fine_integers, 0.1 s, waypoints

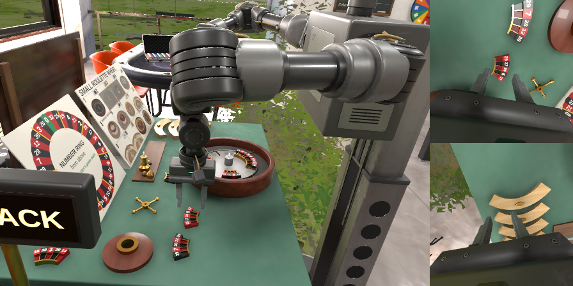R 458 -400 117, 0 0 -100, -2 100 0, 41. L 444 222 60, 1 0 -100, 100 2 1, 49. Base. Camera 387 861 557, 1 -89 -45, -100 -4 6
45818,-39960,11702,-301,31402,64,4071,44395,22204,5975,21972,22419,79,4922,0,0,0

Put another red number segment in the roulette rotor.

45830,-39920,11721,-343,31404,48,4071,44409,22197,5662,21943,22447,103,4921,0,0,-4
